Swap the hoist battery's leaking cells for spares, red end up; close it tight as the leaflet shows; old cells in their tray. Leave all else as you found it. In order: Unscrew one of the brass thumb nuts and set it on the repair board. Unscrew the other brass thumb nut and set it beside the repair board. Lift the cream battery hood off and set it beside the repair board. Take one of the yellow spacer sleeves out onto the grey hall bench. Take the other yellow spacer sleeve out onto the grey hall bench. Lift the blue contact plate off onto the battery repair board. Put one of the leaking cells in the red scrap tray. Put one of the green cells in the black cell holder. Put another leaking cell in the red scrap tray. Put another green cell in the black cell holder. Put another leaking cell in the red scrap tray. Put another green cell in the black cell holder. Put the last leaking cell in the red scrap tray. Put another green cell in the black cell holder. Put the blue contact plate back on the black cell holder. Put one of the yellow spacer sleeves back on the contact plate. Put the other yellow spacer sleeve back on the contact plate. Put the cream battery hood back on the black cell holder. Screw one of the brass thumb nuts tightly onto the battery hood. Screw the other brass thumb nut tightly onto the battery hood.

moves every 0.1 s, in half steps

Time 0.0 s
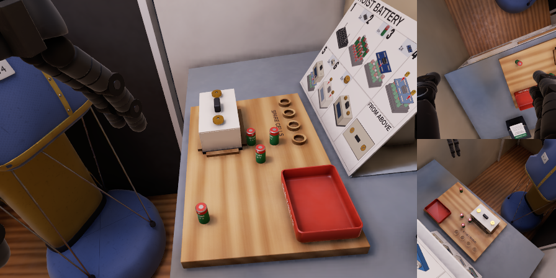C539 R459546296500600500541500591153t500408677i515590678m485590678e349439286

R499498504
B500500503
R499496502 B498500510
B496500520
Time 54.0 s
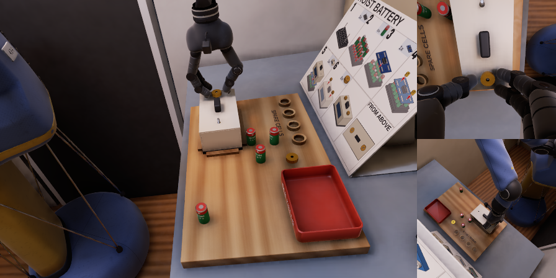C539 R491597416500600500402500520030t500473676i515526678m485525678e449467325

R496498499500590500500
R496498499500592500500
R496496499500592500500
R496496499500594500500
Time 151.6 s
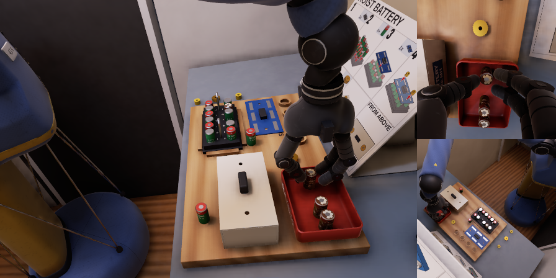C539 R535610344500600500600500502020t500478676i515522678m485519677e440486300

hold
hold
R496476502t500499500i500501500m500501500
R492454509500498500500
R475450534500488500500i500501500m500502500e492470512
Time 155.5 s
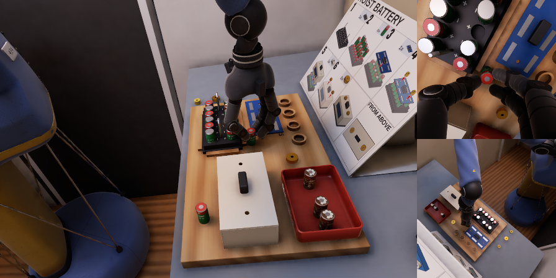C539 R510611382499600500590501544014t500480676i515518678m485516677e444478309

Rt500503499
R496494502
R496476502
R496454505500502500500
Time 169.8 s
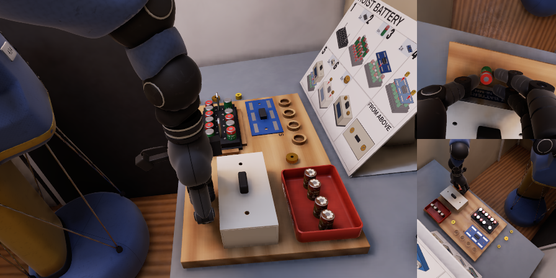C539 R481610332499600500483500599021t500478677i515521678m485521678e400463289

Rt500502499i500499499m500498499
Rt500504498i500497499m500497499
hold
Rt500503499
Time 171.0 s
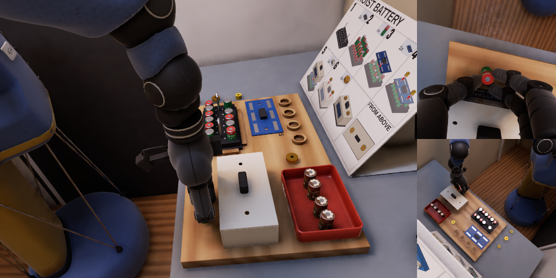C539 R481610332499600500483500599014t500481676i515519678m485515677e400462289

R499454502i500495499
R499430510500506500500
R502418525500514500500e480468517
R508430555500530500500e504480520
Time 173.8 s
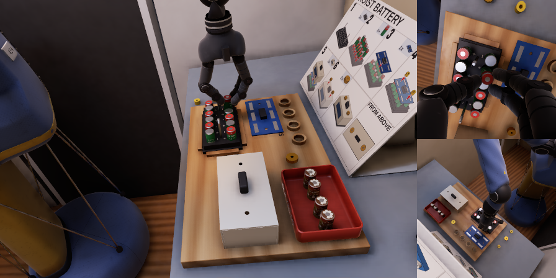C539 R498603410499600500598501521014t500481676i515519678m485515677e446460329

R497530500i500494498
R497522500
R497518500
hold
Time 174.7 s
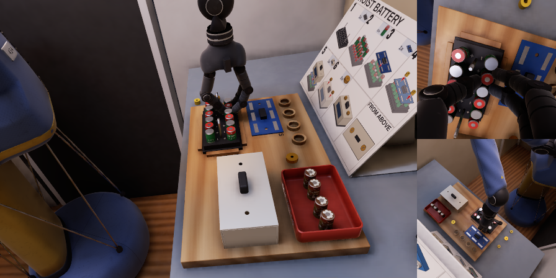C539 R498608409500600500598501521014t500480676i515518678m485515677e449464330

Rt500499500i500501500m500501500
Rt500498500i500502500m500503500
Rt500497500i500503500m500504500
hold
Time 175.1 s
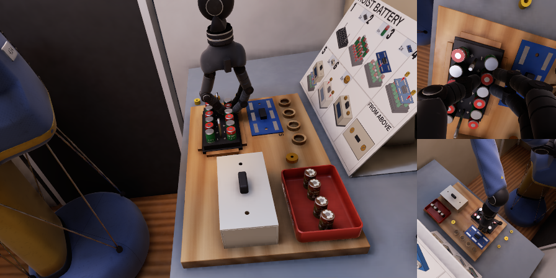C539 R498609409499600500598501521018t500478676i515520678m485517677e449464330

hold
Ri500501500m500503501
R496492502t500498500i500503500m500505501
R496470502t500497500m500505501
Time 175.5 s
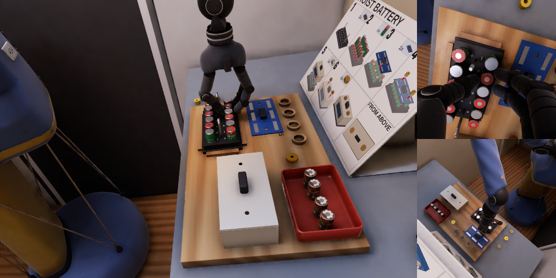C539 R497608410499600500598501521024t500476676i515523678m485522678e449464330

R499444502500496500500
R504428501500476500500m500502500
R510428501500452500500
R516460503500430500500
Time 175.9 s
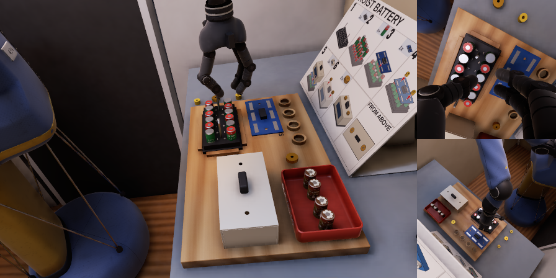C539 R499594410500600500589500545028t500474676i515524678m485524678e443457329

R520496504498414499500
R526514504498408499500e510486538
R524516503500408500500e510486538
R521514503500406500500
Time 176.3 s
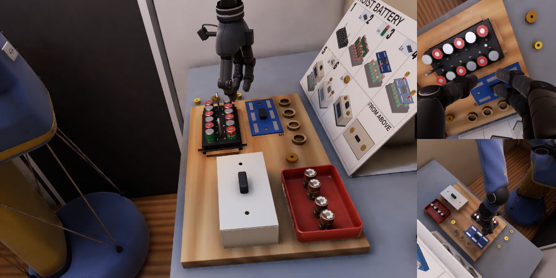C539 R505597410499600500539500592028t500474676i515524678m485524678e444453336

R521512503500406497500
R521514503501406498500
R521516503500406500500
R523516504498408499500
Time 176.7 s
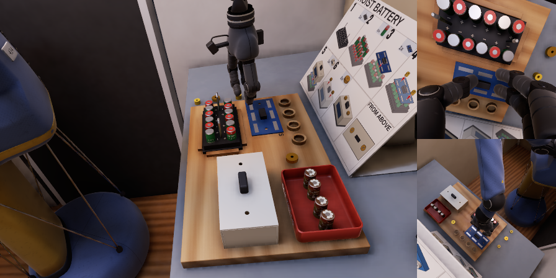C539 R511601411499600500469500595028t500474676i515524678m485524678e446450344

R521514503500408497500e513490543
R523514501501404498500e510490543
R524514503501402498500
R524514503501404498500
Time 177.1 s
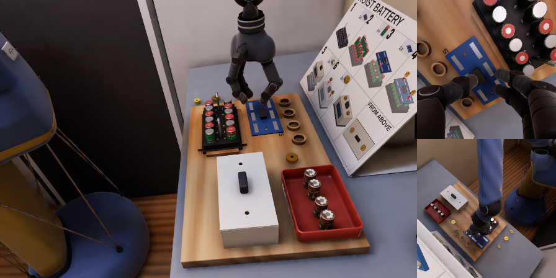C539 R516605411500600500413500550028t500474676i515524678m485524678e448447355

R523514501500406500500
R517512502498422499500e518512519
R511506502500442497500e523528483
R506502500501468498500e517526475
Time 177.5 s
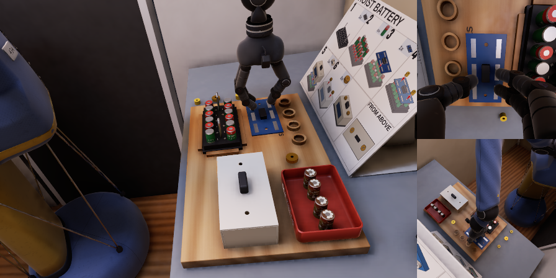C539 R521608411500600500400500500028t500474676i515524678m485524678e451449358

hold
hold
hold
hold
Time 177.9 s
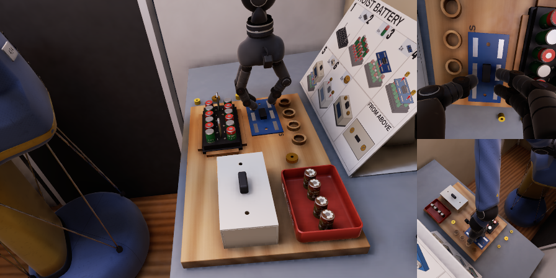C539 R521608411500600500400500498028t500474676i515524678m485524678e451450357

hold
hold
hold
hold
R497508500e515520492
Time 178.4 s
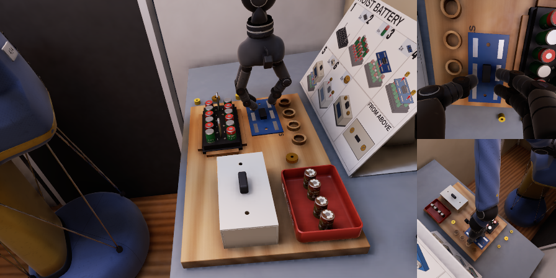C539 R521608411500600500400500498028t500474676i515524678m485524678e451450357

R497520500e523532483
R498526499e528542474
R497526500e529548470
R497522500e525544474
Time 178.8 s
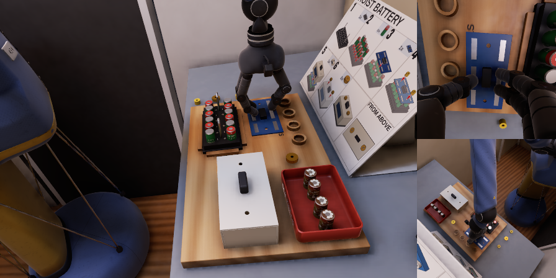C539 R521614411500600500400500498028t500474676i515524678m485524678e456457352

R497516500e520536480
R496508502e514524491
hold
hold
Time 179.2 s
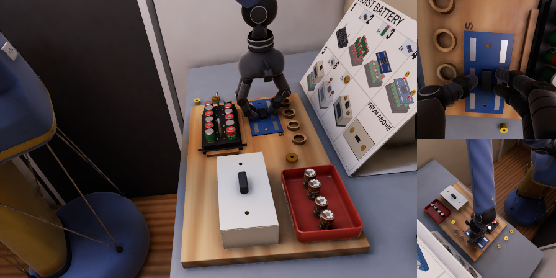C539 R520616411500600500400500498028t500474676i515524678m485524678e457461349

Rt500504500i500496500m500496500
Rm500495500
Rt500504500i500495500
Rt500504500i500495500m500495500
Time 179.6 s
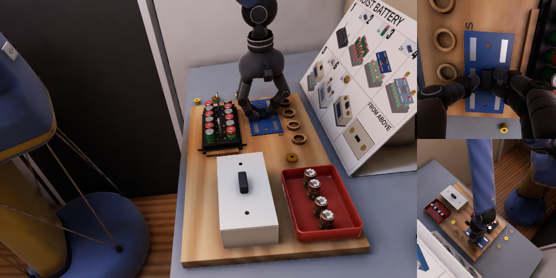C539 R521616411500600500400500498020t500477676i515520678m485520678e458461349

Rt500504500i500496500m500495500
Rt500504500i500495500
Rt500504500i500501500m500501500
Rt500503499i500498499m500498499
Rt500506498i500495498m500495498
Rt500508496i500492497m500491497
hold
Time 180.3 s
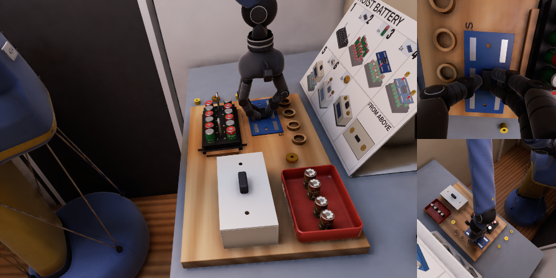C539 R520616411500600500400500498014t500481676i515517677m485517678e457461349

Rt500508497i500492498
hold
Ri500493498
hold
R498494499
R498470499e500514473
R497440500e493524447
R485414495e479510442
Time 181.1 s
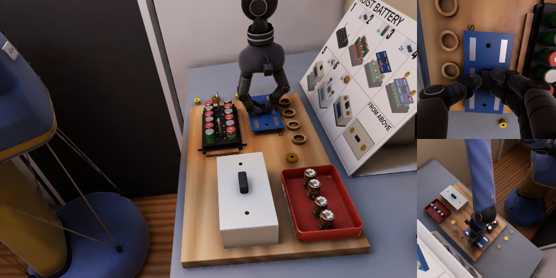C539 R521610411500600500400500498014t500481676i515517678m485517678e456463342

R470402492e464484456
R441414486e453472457
R416440475497502500500e448480444
R401466467e450494435
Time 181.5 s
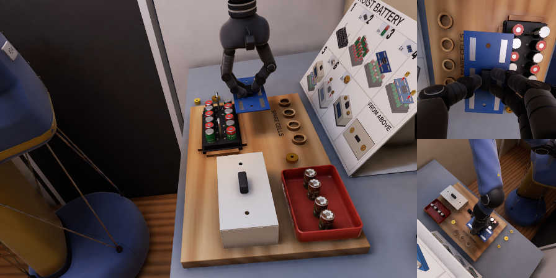C539 R509593407501600500400501499014t500481676i515517678m485516678e445458330

R403486466e456504438
R419496475e465506451
R442498484
R467496492
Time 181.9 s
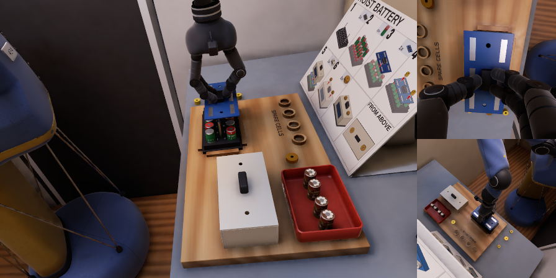C539 R492592402501600500400501499014t500481676i515517678m485516678e436459319

hold
hold
hold
R497506500
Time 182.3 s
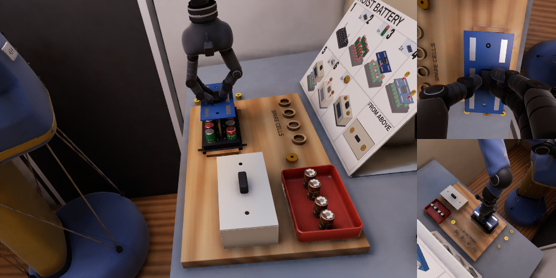C539 R491592401500600500400500499014t500481676i515517678m485516678e436459318

R497518500502498501500
R497530500
R499536502500500500500
R497538503
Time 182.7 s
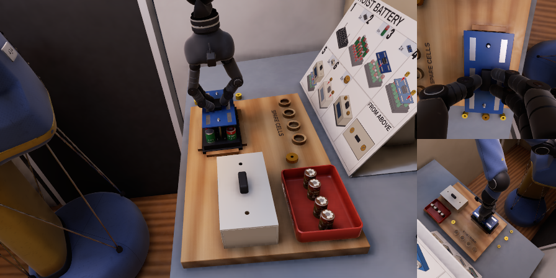C539 R491599401499600500400499498014t500481676i515517678m485516678e439462319

R496532502
R496516499
hold
R497500500
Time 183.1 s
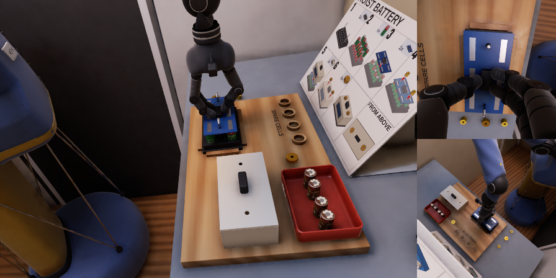C539 R491603401499600500400499499013t500481676i515517678m485517678e441464319

hold
Rt500507498i500495499m500495499
Rt500502499i500498499m500498499
Rt500499500i500501500m500501500
Rt500498500i500502500m500502500
Rt500496500i500504500m500503500
Rt500495500i500505500m500505500
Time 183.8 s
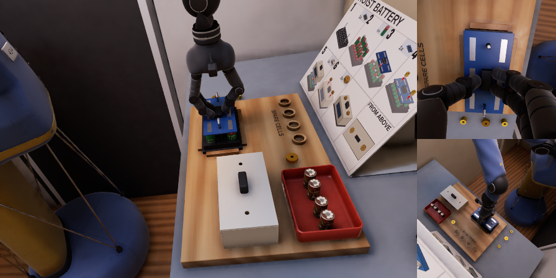C539 R491603401499600500400499499018t500479676i515519677m485519677e441464319

Rt500494500i500507500m500507500
Rt500493501i500507501m500507501
R497494500t500496501i500504501m500504501
R497472503t500499500i500501500m500501500
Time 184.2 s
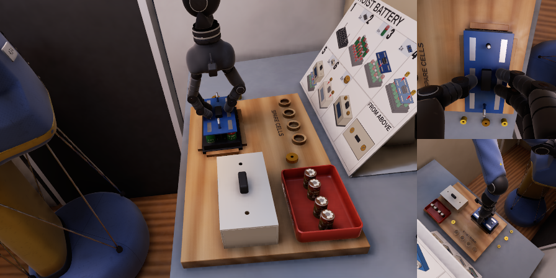C539 R491603401499600500400499499030t500473676i515525678m485525678e441464319

R501450514t500505499i500495499m500496499
R512446547t500509498i500492498m500492498
R526458583500502500500t500499500i500501500m500500501
R534482607t500501500i500499500m500498500
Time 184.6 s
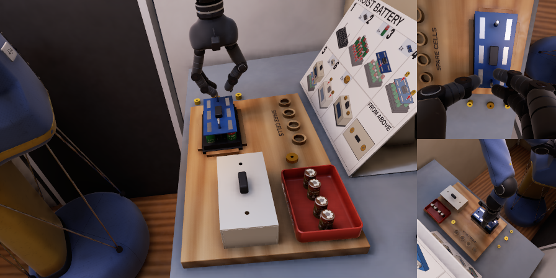C539 R494594411499600500400499499019t500478675i515520677m485520677e442457328

R536508611500502500500t500498501i500503501m500503501
R534540604t500500501i500501501
R529566594501502498500
R526576589
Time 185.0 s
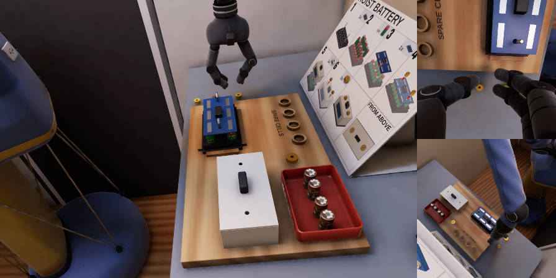C539 R503604436499600498400499501024t500476676i515523678m485522678e456457353

R523570581504502498500
R517554563e554556542
R511534542e545560512
R506516518e527540497
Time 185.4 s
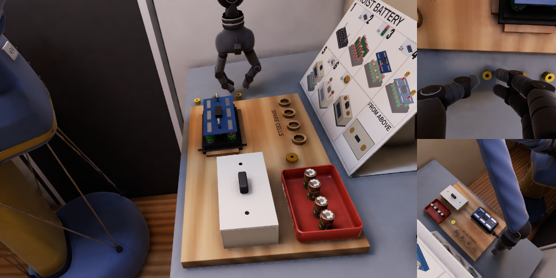C539 R507615448499600499400499501024t500476676i515523678m485523678e467467365

R500504506501502498500e511520496
R496496502
hold
R497498500
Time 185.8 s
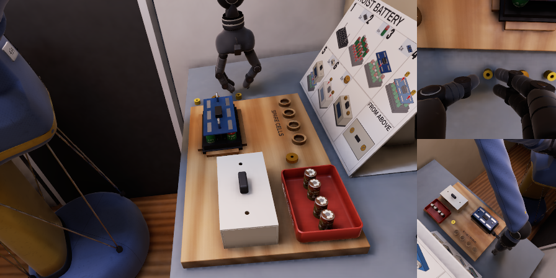C539 R507615448500600500400500502024t500476676i515523678m485523678e468468364

R497510500e511518496
R496518502501498498500e518532492
R497524500e523544486
R497526500e521540491
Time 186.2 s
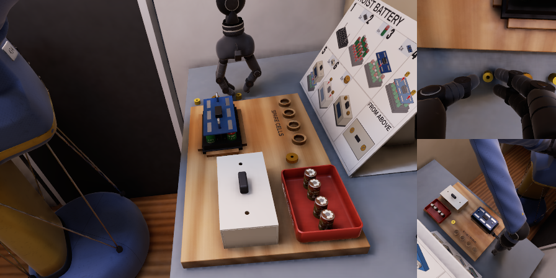C539 R507620448500600500400500501024t500476676i515523678m485523678e471473363

R497524500e514526502
R499516502e510516506
R496506502e507512504
R497500500e504508501
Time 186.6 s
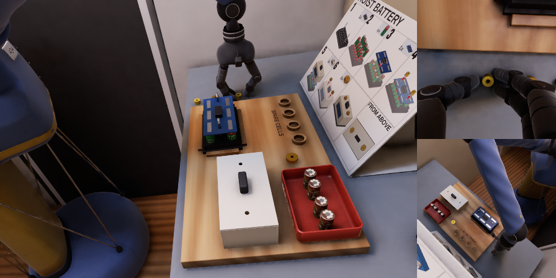C539 R507623448500600500400500501024t500476676i515523678m485523678e473476363

Re503508500
Rt500503500i500496500m500496500
Rt500504500i500495500
Rt500504500i500495500m500495500
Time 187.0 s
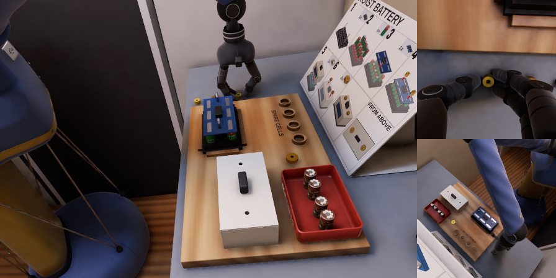C539 R507623448500600500400500501018t500479676i515519678m485519678e472477363

Rt500504500i500495500m500495500
Rt500504500i500495500m500495500
Rt500504500i500495500m500495500
Rt500499500i500495500m500495500
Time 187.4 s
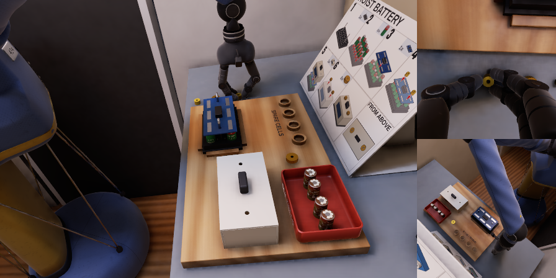C539 R507623448500600500400500501010t500482677i515515678m485515678e472477363

Rt500499500i500495500m500501500
Ri500494500
Ri500494500
Rt500502499i500498499m500497499
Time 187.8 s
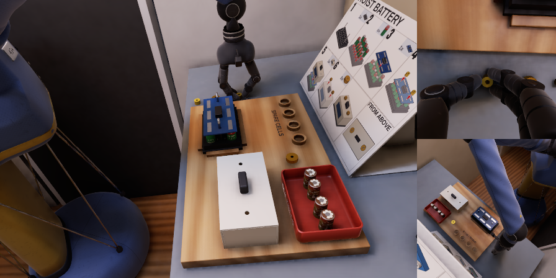C539 R507623448500600500400500501010t500481677i515511679m485516678e472477363

Rt500505498i500497498m500494499
Rt500507497i500496497m500493498
Rt500506498
Rt500504499i500498499m500497499
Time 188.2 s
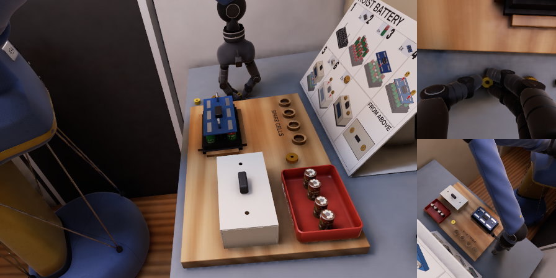C539 R507623448500600500400500501007t500482676i515510678m485514678e472477363

hold
hold
R495472493
R492446482
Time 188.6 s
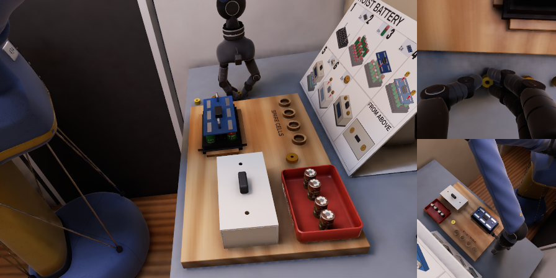C539 R507620447500600500400500501008t500482676i515510678m485514678e471476362

R484430454
R479424429
R476422421
R477424419497498500500t500505498m500496498e452484416
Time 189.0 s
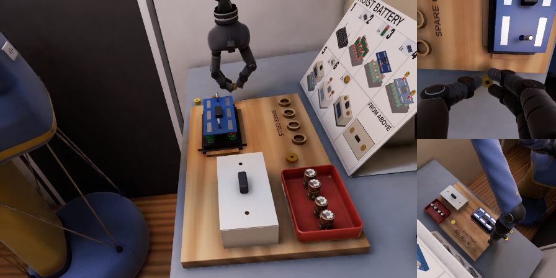C539 R502604432501600501400501501008t500482676i515510678m485514678e461469345

R476430415
R474438411i500497499m500495498
R473454403
R471470396497498500500
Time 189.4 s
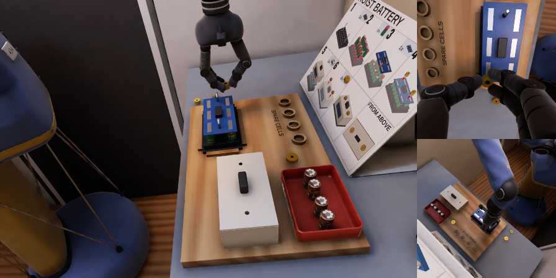C539 R497592412501600501400501500008t500482676i515510678m485514678e449468323

R470482394
R470486397
R476490418496498502500e456522438
R483492446e465494470
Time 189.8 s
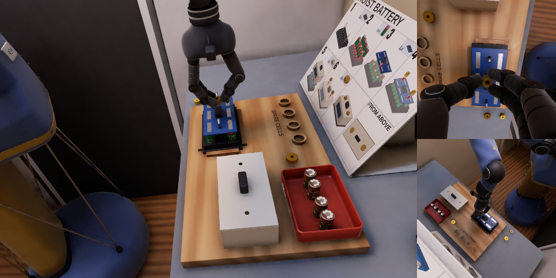C539 R492590393500600501400500498008t500482676i515510678m485514678e436476303

R491494474e480484493
Rt500504499i500498500m500496499e496492502
Rt500503499i500499500
hold
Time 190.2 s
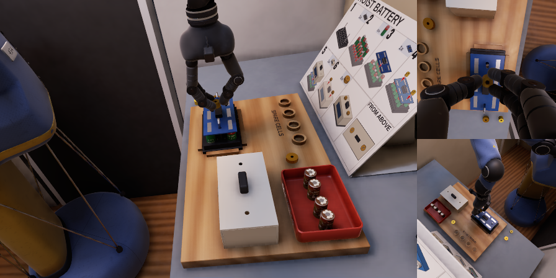C539 R491590390500600500400500498008t500482676i515511678m485514678e434473303

Ri500498499
hold
R497502497e498502496
R496510489e495500496
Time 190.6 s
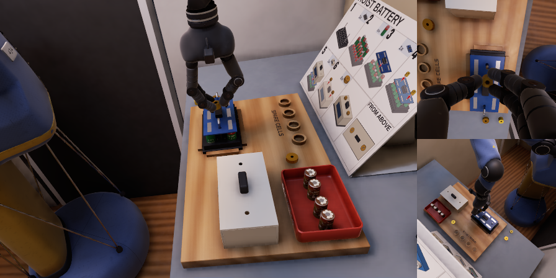C539 R491591390500600500400500499008t500482676i515511678m485514678e433473303

R497514482e492500493
R497516482500502500500e492498493
R499522486e498504496
R498530493e508514497
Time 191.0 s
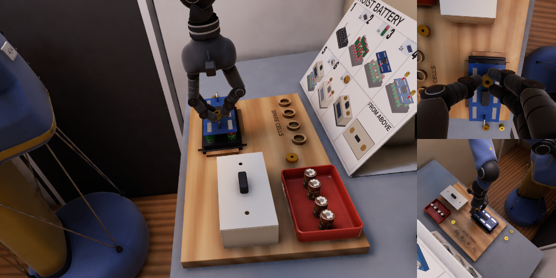C539 R491596386500600500400500499008t500482676i515511678m485514678e432472302

R497536500
R497538500500500500500
R497526500
Rt500505498
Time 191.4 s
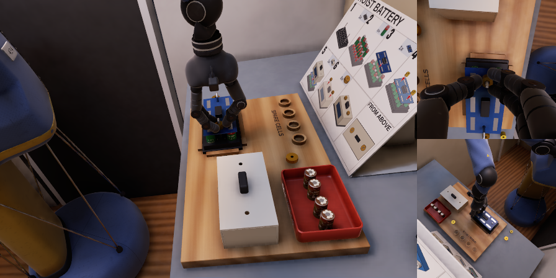C539 R491603386499600499400499499008t500482676i515510678m485513678e435475303

R496498502i500498499m500495498
Rt500504499i500499500m500496499
hold
Rt500502499m500498499
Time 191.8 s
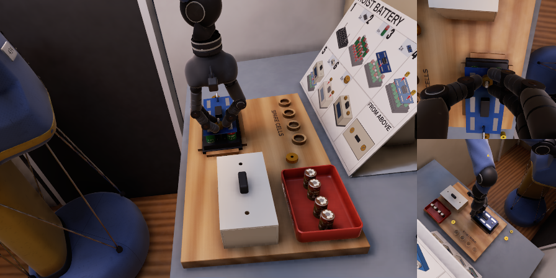C539 R491603386499600500400499499008t500482676i515511678m485513678e435475303

Rt500501500i500500499m500501500
Rt500499500i500501500m500502500
Rt500497500i500503500m500503500
Rt500496500i500505500m500504500
